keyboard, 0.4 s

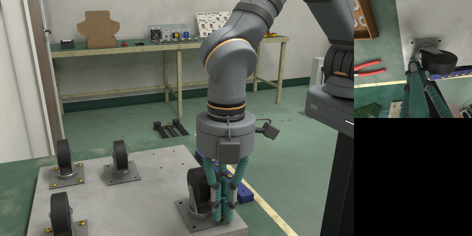R 79 384 492, 0 100 0, -84 0 54, 11. Base. Camera 1215, -1 36 93, 100 2 0

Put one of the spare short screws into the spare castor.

> a1 f2 w1 x10
